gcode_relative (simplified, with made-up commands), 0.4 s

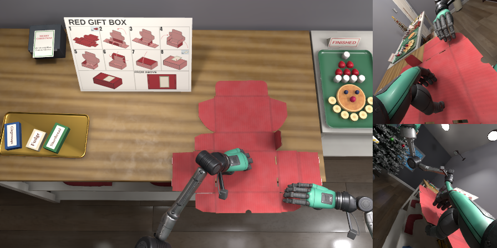R 398 -160 870, 14 62 -77, 13 76 64, 56, tips 15 11 124, 21 82 125, 4 83 125, -12 83 122, -28 85 109. L 512 34 877, 1 0 -100, -23 97 -1, 56, tips 15 -11 124, 21 -82 125, 4 -82 125, -13 -83 121, -27 -85 109. Base. Camera 268 220 2164, 31 -2 -95, -4 -100 0

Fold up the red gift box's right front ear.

T1 G91 G1 X0.6 Y16.1 Z5.2 A0.2 B-0.1 C0.0 S45.8
T2 G91 G1 X0.0 Y0.0 Z0.0 A0.0 B0.0 C0.0 S41.5
T2 M100 (index) -1.1 0.4 0.5
